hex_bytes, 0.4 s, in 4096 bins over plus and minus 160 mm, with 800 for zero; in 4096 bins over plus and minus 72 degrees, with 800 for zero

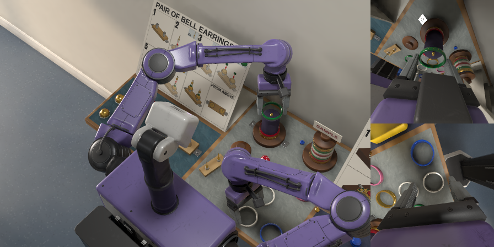R 96 1382 617, 17 97 -20, -77 0 -64, 80. L 188 1297 915, 0 97 -26, 100 0 -1, 67. Base. Camera 1445, -5 83 56, 100 7 0

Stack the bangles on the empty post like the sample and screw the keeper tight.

7B77FF8D080080080026A81A810874800800800572800800800
